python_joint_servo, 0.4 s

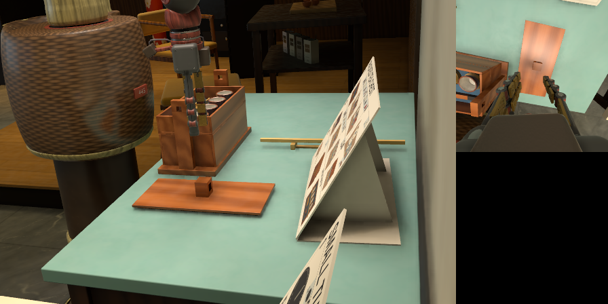R joints 22 12 57 89 1 21 -45, 460 -174 961, 0 1 -100, 37 -93 -1, 53. Torso joints 421. Base. Camera 1029 -1159 1313, -42 84 -35, 90 42 -9
arm.servo_j([0.391, 0.214, 0.998, 1.558, 0.021, 0.371, -0.789])
arm.gripper.move(0.053)
torso.move(0.421)
base.move(0.000, 0.000, 0.000)

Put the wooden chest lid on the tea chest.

arm.servo_j([0.417, 0.370, 1.021, 1.441, 0.009, 0.298, -0.592])
